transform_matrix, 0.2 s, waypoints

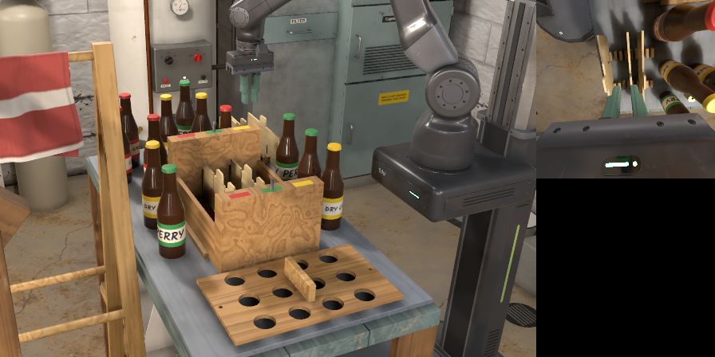R 399 -353 184, 0 1 -100, 100 0 0, 15. Base. Camera 1050 1099 741, -39 -81 -44, -90 43 3
matrix: 0.005 1.000 -0.003 0.399 1.000 -0.005 0.008 -0.353 0.008 -0.003 -1.000 0.184; gripper: 0.015
base: 0.000 0.000 0.000

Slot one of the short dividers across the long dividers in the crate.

matrix: 0.005 1.000 -0.003 0.383 1.000 -0.005 0.001 -0.376 0.001 -0.003 -1.000 0.167
